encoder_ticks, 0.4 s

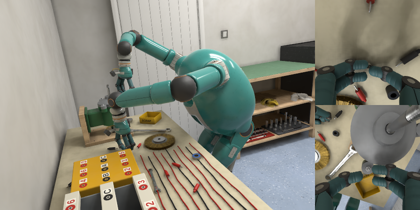R joints 151 44 -101 95 118 -77 139, 483 6 1001, 13 -1 -99, 45 -89 7, 15, tips 0 -17 129, 12 16 130, -12 15 130. L joints 104 69 -80 94 -87 80 -16, 554 241 808, 0 0 -100, 42 -91 0, 1, tips 0 11 131, 12 -7 131, -12 -8 129. Torso joints 377. Base. Camera 631 1170 1282, -25 -92 -29, -95 29 -12
3767,2550,904,3133,3393,1171,3625,15,0,-17,129,12,16,130,-12,15,130,3236,2831,1143,3117,1059,2960,1862,1,0,11,131,12,-7,131,-12,-8,129,377,0,0,2048

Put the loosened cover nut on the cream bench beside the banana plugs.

3767,2549,905,3132,3393,1171,3625,15,0,-17,129,12,16,130,-12,15,131,3231,2826,1141,3117,1051,2954,1866,0,0,7,128,12,-4,131,-12,-7,129,377,0,0,2048
